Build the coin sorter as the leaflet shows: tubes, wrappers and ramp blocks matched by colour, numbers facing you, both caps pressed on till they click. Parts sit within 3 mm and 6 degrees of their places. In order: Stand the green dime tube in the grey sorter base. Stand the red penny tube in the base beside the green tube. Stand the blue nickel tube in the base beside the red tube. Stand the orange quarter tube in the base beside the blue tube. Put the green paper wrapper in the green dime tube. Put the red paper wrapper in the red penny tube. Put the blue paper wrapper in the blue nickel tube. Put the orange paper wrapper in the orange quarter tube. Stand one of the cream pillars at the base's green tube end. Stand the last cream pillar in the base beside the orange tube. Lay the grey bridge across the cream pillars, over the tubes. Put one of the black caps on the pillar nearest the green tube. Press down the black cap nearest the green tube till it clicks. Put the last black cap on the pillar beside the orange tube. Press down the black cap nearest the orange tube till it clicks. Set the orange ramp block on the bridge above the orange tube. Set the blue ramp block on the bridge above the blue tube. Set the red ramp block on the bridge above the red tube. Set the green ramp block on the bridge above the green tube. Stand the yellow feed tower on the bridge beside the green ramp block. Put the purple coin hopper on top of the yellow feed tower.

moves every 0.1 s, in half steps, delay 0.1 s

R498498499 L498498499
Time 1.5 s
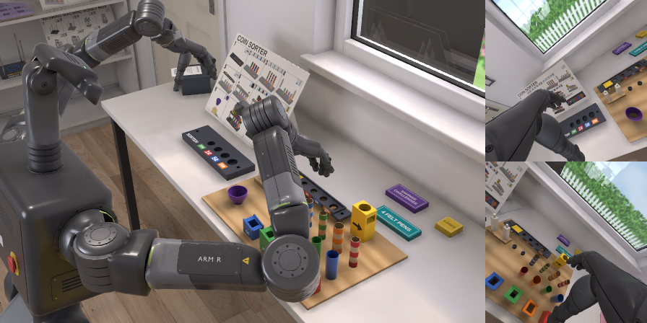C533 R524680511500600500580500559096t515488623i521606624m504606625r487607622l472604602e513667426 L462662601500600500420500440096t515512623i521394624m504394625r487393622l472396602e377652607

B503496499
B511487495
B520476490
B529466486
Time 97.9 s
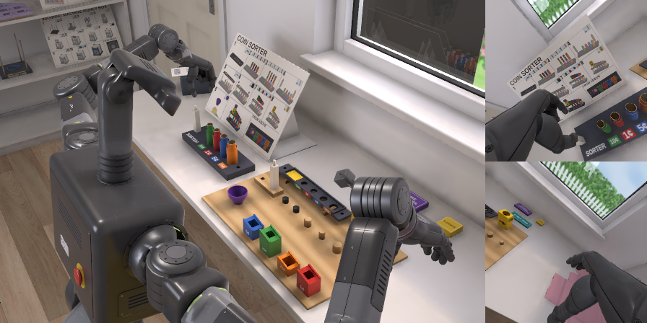C533 R566675436500600500585500553096t515488623i521606624m504606625r487607622l472604602e517666361 L465695650501600500417501444026t515482624i515425626m506456574r490459566l479460559e382669597

L565508410500502500500e516496506
L566508407500502500500l500501501
L566506409500502500500
L566508409
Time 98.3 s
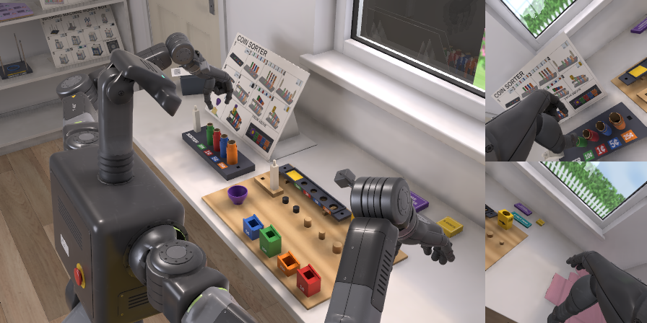C533 R566675436500600500585500553096t515488623i521606624m504606625r487607622l472604602e517666361 L479697631500600500416500445026t515482624i515425626m506456574r490459566l479461559e386669599

L566508409500502500500
L565508410
L564508408500502500500e556500509
L565508410500502500500e562498508
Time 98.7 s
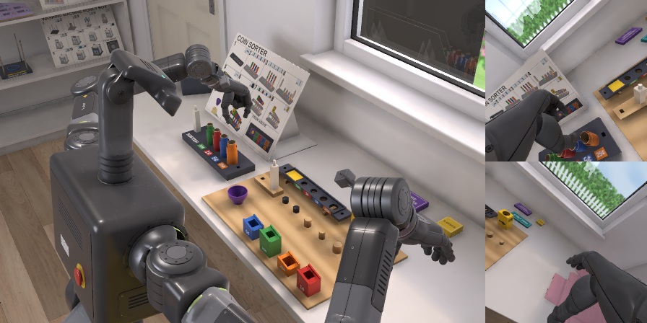C533 R566675436500600500585500553096t515488623i521606624m504606625r487607622l472604602e517666361 L492699612500600500416500446026t515482624i515425626m506456574r490459566l479461560e397670601

L565508410
L565510410500502500500
L561510413
L556514423
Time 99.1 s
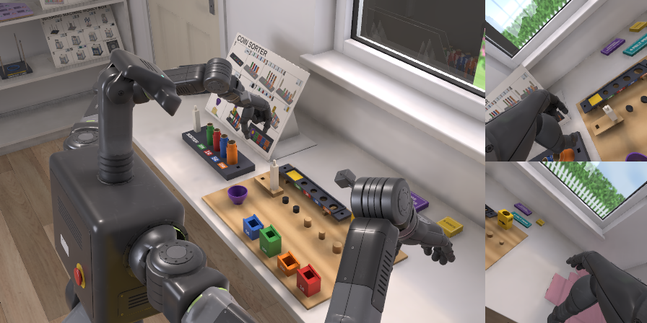C533 R566675436500600500585500553096t515488623i521606624m504606625r487607622l472604602e517666361 L508702591500600500415500447026t515482624i515425626m506456574r490459566l479461560e413671601

L545520436e562504493
L530524457
L513522478
L502518491
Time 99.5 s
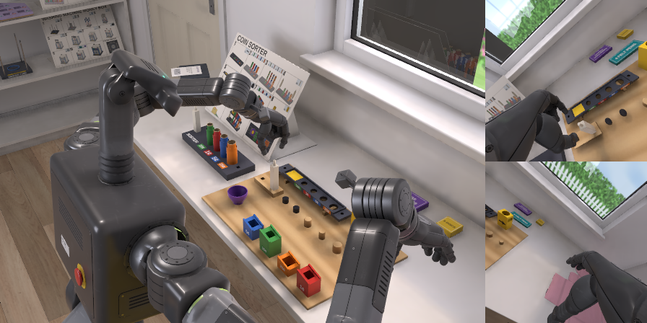C533 R566675436500600500585500553096t515488623i521606624m504606625r487607622l472604602e517666361 L515706582500600500415500447026t515482624i515425626m506456574r490459566l479461560e422673600

hold
hold
hold
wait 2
L496498501
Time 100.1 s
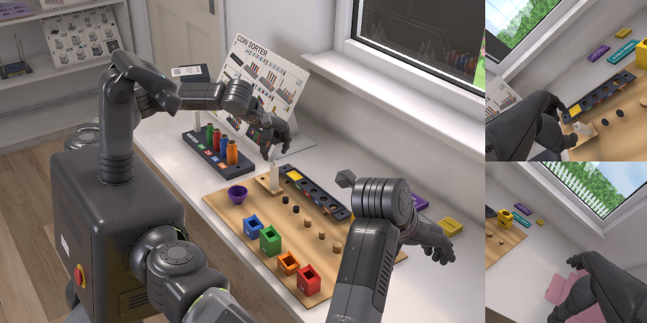C533 R566675436500600500585500553096t515488623i521606624m504606625r487607622l472604602e517666361 L515708581500600500415500447026t515482624i515425626m506456574r490459566l479461560e422673600

hold
L496498501
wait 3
L496508501500508500500t500495500i500505500
L498520501500516500500
L497530503500512500500t500495500i500505500
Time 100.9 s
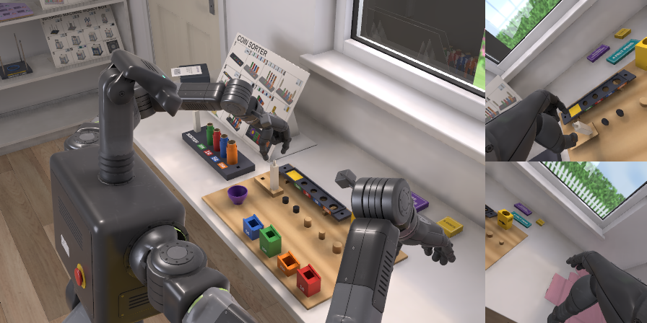C533 R566675436500600500585500553096t515488623i521606624m504606625r487607622l472604602e517666361 L515709581500600500413500451023t515480624i515427626m506456574r490459566l479461560e420674600

L498536501t500496500i500505500
L498540501t500496500i500505500
L498536499t500496500i500505500
L498526501t500496500i500506500
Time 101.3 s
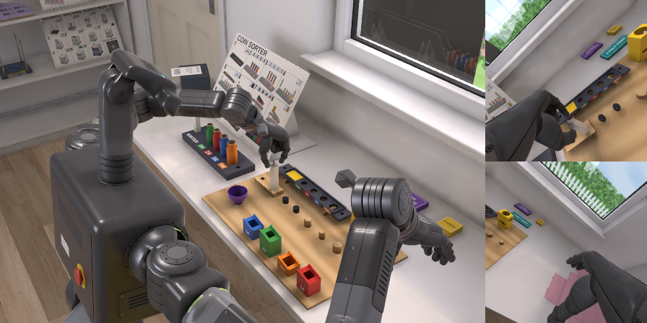C533 R566675436500600500585500553096t515488623i521606624m504606625r487607622l472604602e517666361 L515718581500600500411500454014t515474624i516434626m506456574r490459566l479461560e419678600

L498516499t500496500i500506500
L498508501t500495500i500506500
Li500506500
Lt500499500i500502500
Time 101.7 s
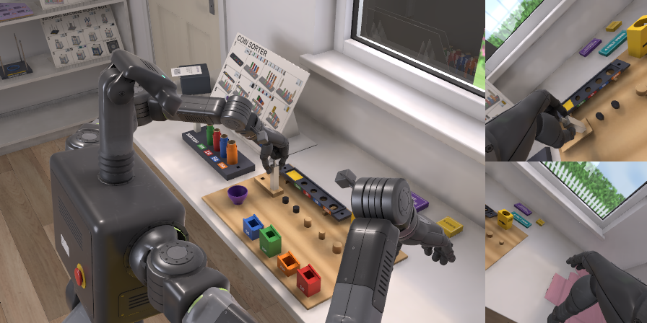C533 R566675436500600500585500553096t515488623i521606624m504606625r487607622l472604602e517666361 L515721582500600500411500454007t515470625i515440626m506456574r490459566l479461560e419679600

Lt501489496i502512495m500500499r500500498l500499499
Lt502477491i504523489m500500497r500500497l501500497
L498496499t503469487i506529485l501500497
L496478501m500500497r500500497l501500497
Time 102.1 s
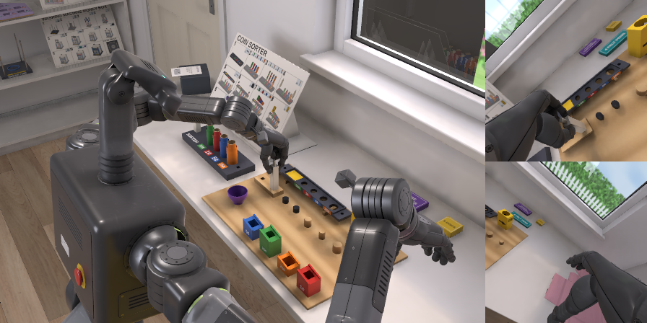C533 R566675436500600500585500553096t515488623i521606624m504606625r487607622l472604602e517666361 L515721582500600500411500454005t516469624i522442625m506456572r490460564l479461558e419679600

L492460502m500500497r500500497l501500497
L473446524500498500500t505470487m500500497r500500497
L454450546m500500497r500500497l500500498e450472507
L435458567500494500500e427474507
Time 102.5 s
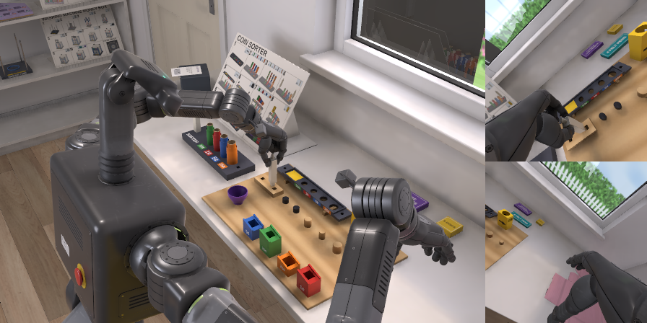C533 R566675436500600500585500553096t515488623i521606624m504606625r487607622l472604602e517666361 L511713585500600500412500453004t514469624i516442625m506456568r490460561l480461555e414675601

L425474576500494500500t506471488m500500497r500499497l500499498e416482502
L422488579500494500500
L425494576500494500500
L436510563500494500500i505527487m500500497r500499498l500499499
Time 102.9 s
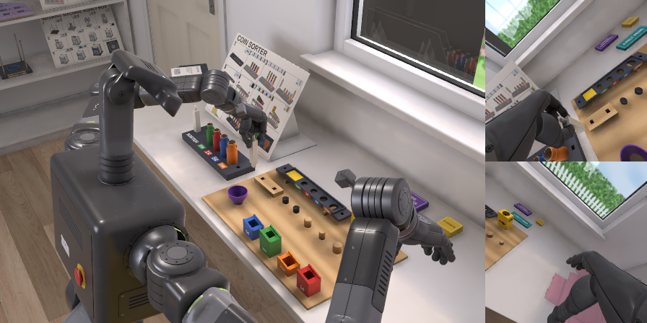C533 R566675436500600500585500553096t515488623i521606624m504606625r487607622l472604602e517666361 L497708600500600500414500449004t515469624i516442625m506456565r490459558l479460552e396672601

L453518548
L472524528
L489522511i505528486m500499499r499499499l500499499
hold
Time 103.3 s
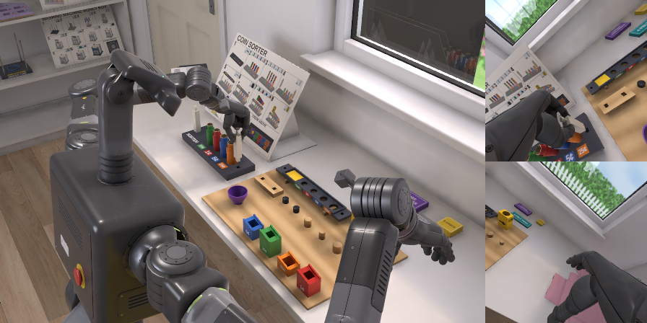C533 R566675436500600500585500553096t515488623i521606624m504606625r487607622l472604602e517666361 L489712609500600500415500448004t515469624i517442625m506456563r490458556l479459552e389673599

L500504500
hold
L499498498
hold
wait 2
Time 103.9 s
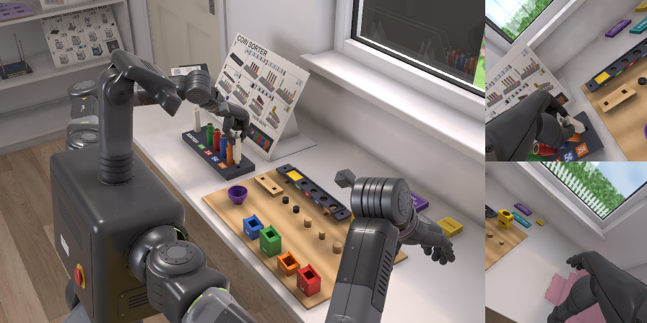C533 R566675436500600500585500553096t515488623i521606624m504606625r487607622l472604602e517666361 L489714609500600500415500448005t515469624i516442625m507455562r490458556l478458551e389673599

hold
L502498499
hold
Lt506470487r500499500
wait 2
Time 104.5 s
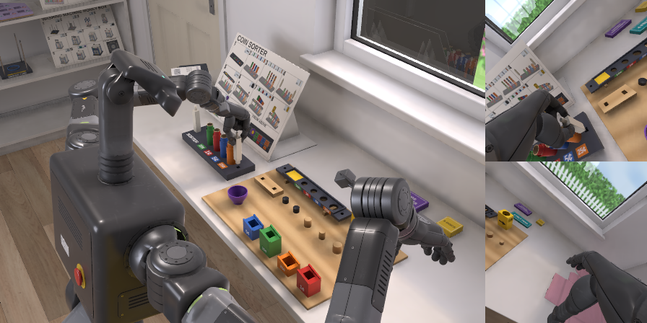C533 R566675436500600500585500553096t515488623i521606624m504606625r487607622l472604602e517666361 L489714609500600500415500448005t516469624i516442625m507455562r490457556l478458551e389673599

L498500499496500499500
L498502501493502498500
L498506501495502497500
L498506501
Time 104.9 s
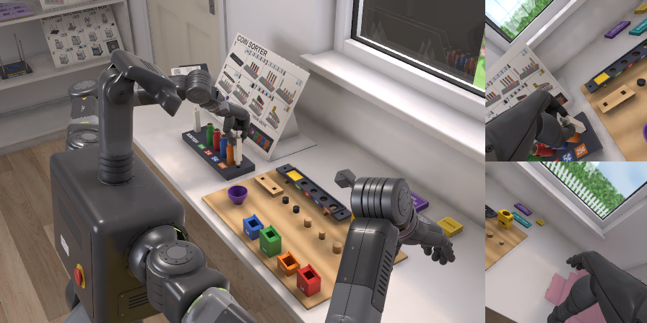C533 R566675436500600500585500553096t515488623i521606624m504606625r487607622l472604602e517666361 L489714609501600497414499448005t516468624i516442625m507455562r490457556l478458551e388673599

L498508501
L498510501
L498512499
L498510499
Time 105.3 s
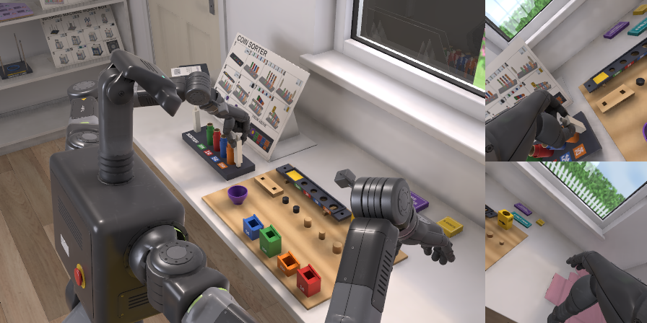C533 R566675436500600500585500553096t515488623i521606624m504606625r487607622l472604602e517666361 L489717609501600497414500448005t516468624i516442625m507455562r490457556l478458551e388674599

hold
hold
hold
L500498500
L500494500
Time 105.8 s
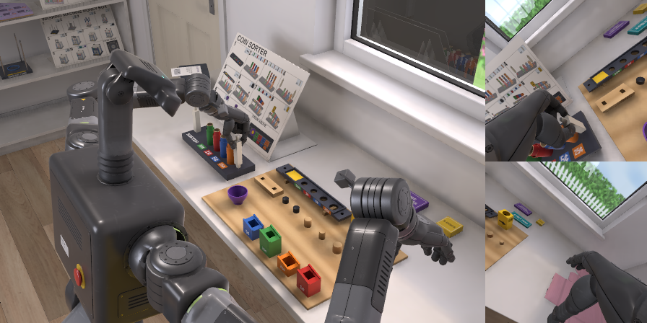C533 R566675436500600500585500553096t515488623i521606624m504606625r487607622l472604602e517666361 L489717609502600497414500448005t516468624i516442625m507455562r490457556l478458551e388674599

L498490501502502499500
L496490499504504499500
hold
L498498499
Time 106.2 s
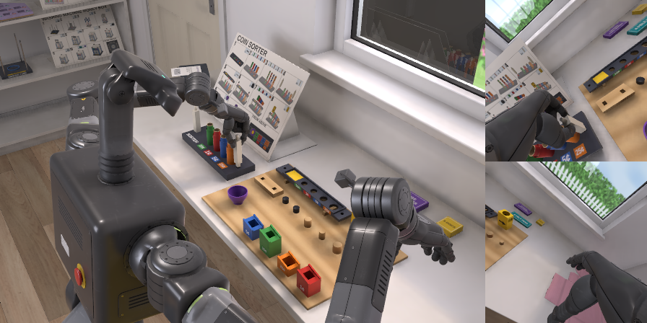C533 R566675436500600500585500553096t515488623i521606624m504606625r487607622l472604602e517666361 L488716609502600499413501450005t517468624i516442625m507455562r490457556l478458551e388673599

L500502500
L500504500
L500506500t503471488
L500508500
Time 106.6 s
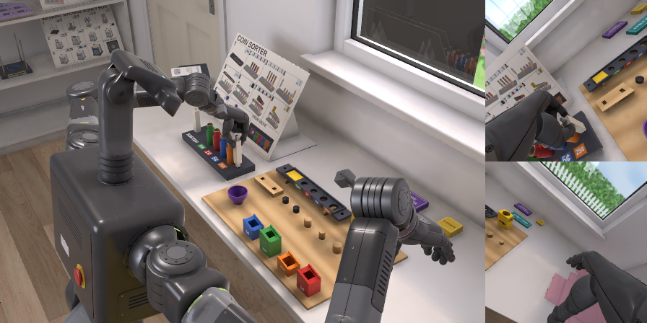C533 R566675436500600500585500553096t515488623i521606624m504606625r487607622l472604602e517666361 L489717609502600499413501450005t517468624i516442625m507455562r490457556l478458551e388674599

hold
L498502499
L498498499
hold
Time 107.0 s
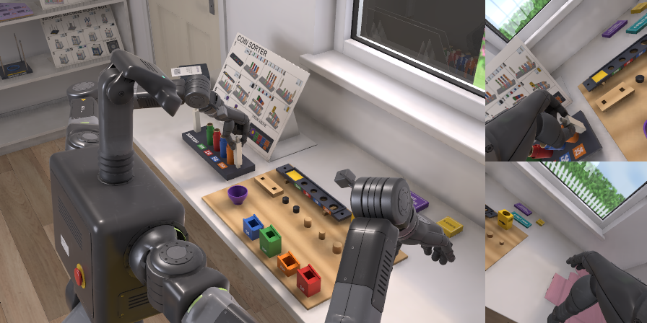C533 R566675436500600500585500553096t515488623i521606624m504606625r487607622l472604602e517666361 L489718609502600499413501450005t516468624i516442625m507455562r490457556l478458551e387674599

hold
L498508501t502485495i503515494
L498516501t501500500i500501500
L498514501t500501500i500499500
Lt500501500i499499500
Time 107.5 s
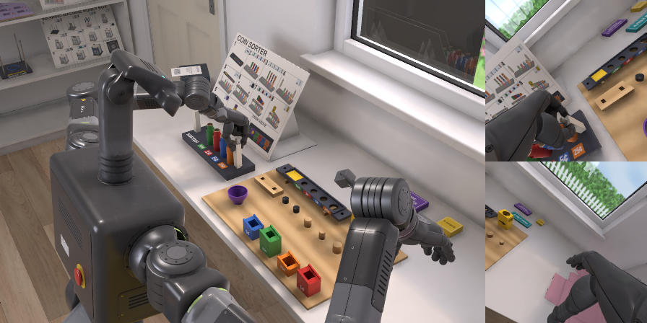C533 R566675436500600500585500553096t515488623i521606624m504606625r487607622l472604602e517666361 L488720609501600499413501450007t516470624i516441625m507455562r490457556l478458551e387674599

Lt500501500i500498500
L499494498t500502500i500498500
L499480498t499508500i499490500m500501504r500502503l500501503
L500462500t499511500i499486500r500503504
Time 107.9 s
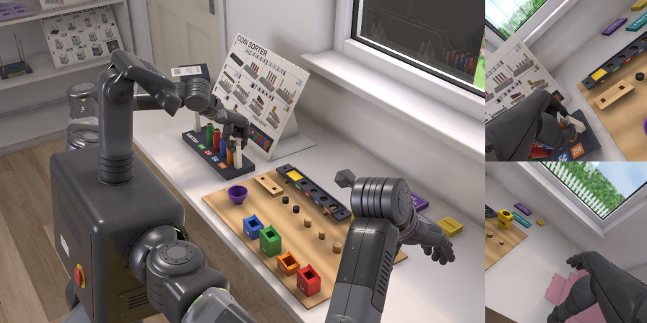C533 R566675436500600500585500553096t515488623i521606624m504606625r487607622l472604602e517666361 L488719609502600499413501450013t516474624i516436626m507455563r490457557l478459551e387674599

L500442500t499508500m500501508r500502507l501502506
L501428498
L512428491m500500506r500500504l500500503e518482505
L524446483m500500504r500500502l500500502
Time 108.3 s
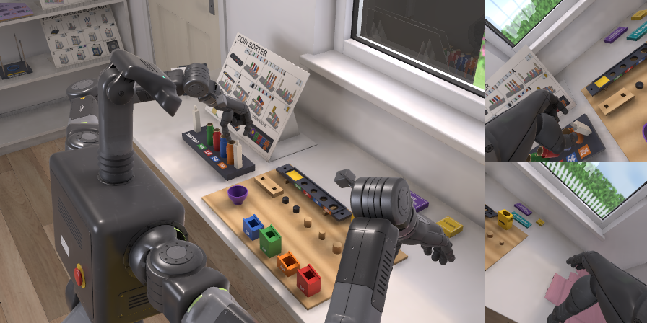C533 R566675436500600500585500553096t515488623i521606624m504606625r487607622l472604602e517666361 L489706609502600499414501450026t515481624i515425626m507456571r490460564l479460557e390671599

L533466478r500500502l500500502
L534484480r500500502
L522492488
hold
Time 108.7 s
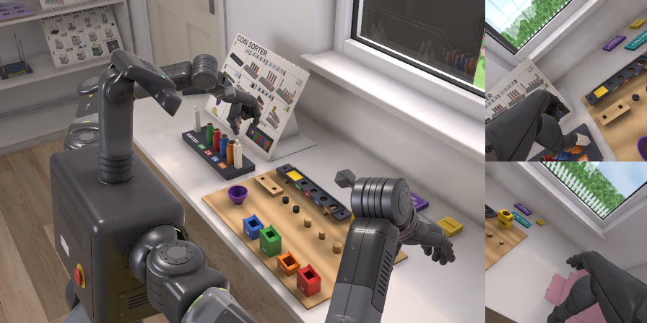C533 R566675436500600500585500553096t515488623i521606624m504606625r487607622l472604602e517666361 L496701605501600499413501450026t515482624i515425626m507456574r490460566l478461559e397671601

L499498498
hold
hold
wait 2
L498500501
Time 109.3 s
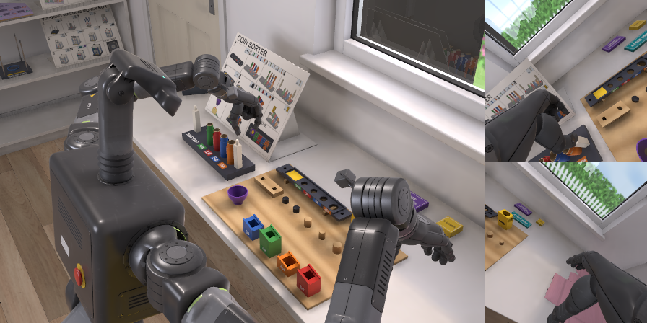C533 R566675436500600500585500553096t515488623i521606624m504606625r487607622l472604602e517666361 L496701605502600499413501450026t515482624i515425626m507456574r490460566l478460559e397671601

hold
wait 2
Lt500501500i500499500m500500501
L498498499t500507501i502491501m499499512
Lt500518502i504484502m498486535
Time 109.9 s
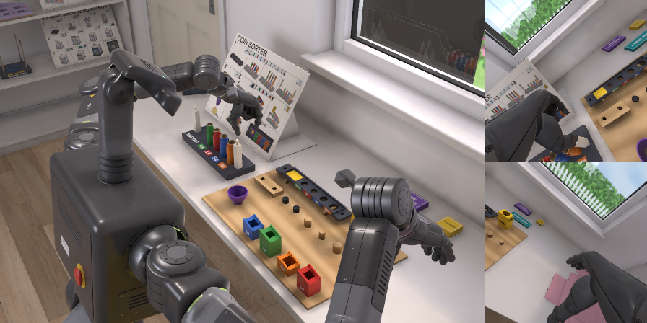C533 R566675436500600500585500553096t515488623i521606624m504606625r487607622l472604602e517666361 L496702605502600499413501450029t515483625i515422626m506457577r490460566l478460559e397671601

Lt500526499i505476499m499463546
Lt500523497i506480497m501443536
Li505487497m502458517
Lm501474502
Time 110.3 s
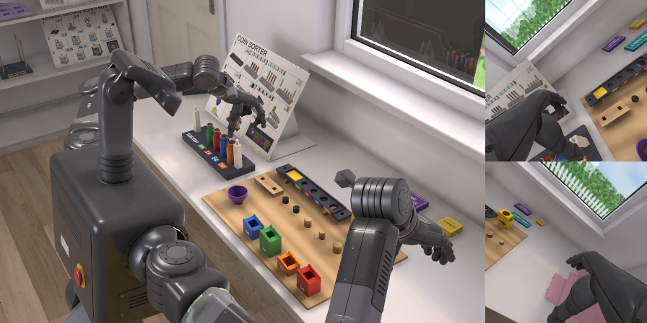C533 R566675436500600500585500553096t515488623i521606624m504606625r487607622l472604602e517666361 L496702605502600499413501450095t515511623i522396624m506405626r490460566l478460559e397671601

Lm500488500
Lm500493499
hold
L503500497t500491501i500508501m500504499
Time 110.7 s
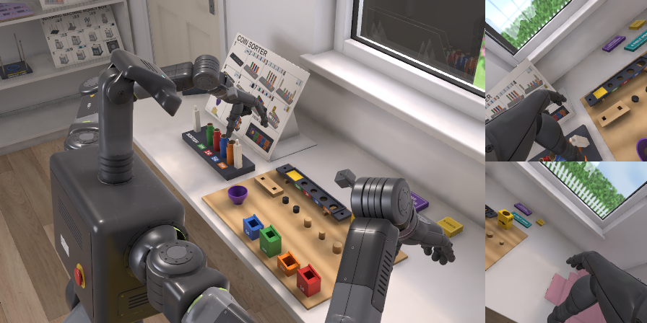C533 R566675436500600500585500553096t515488623i521606624m504606625r487607622l472604602e517666361 L496702605502600499413501450096t515512623i523394624m506394625r490460566l478460559e397671601

L516506489t500486501i500514501m500510500
L535514478t500484501i500515501m500513500
L560522463t500489500i500511500m500513500
L578530452m500506500
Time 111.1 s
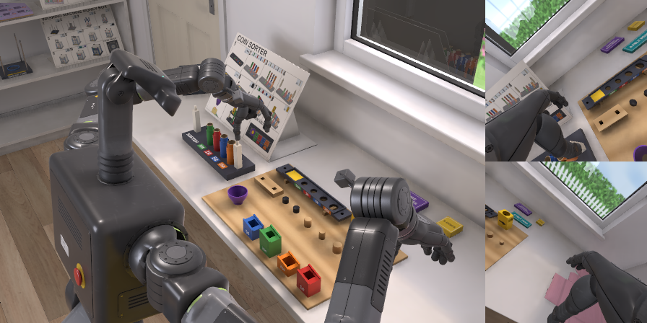C533 R566675436500600500585500553096t515488623i521606624m504606625r487607622l472604602e517666361 L503705600501600499413501450071t515496624i523411625m506408625r490460566l478460559e405672601

L587534447502498501500t500497500m500505500e595510497
L590534444m500503500
L590536444502498499500m500503500
L587540445500498500500
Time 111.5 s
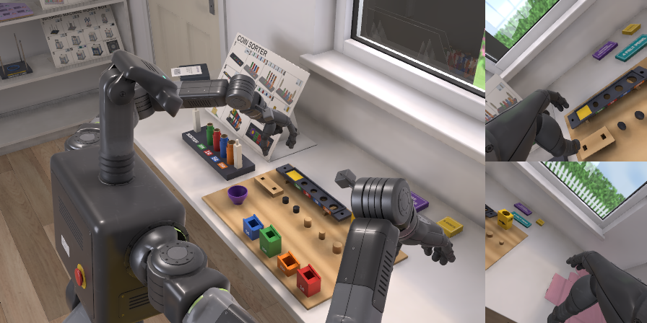C533 R566675436500600500585500553096t515488623i521606624m504606625r487607622l472604602e518666361 L522712589500600499414500449065t515493624i523414625m506413625r490460566l478460559e425675599

L581546449500498500500
L574550453502498499500
L557552466502498499500e559520472
L539550477e540518479
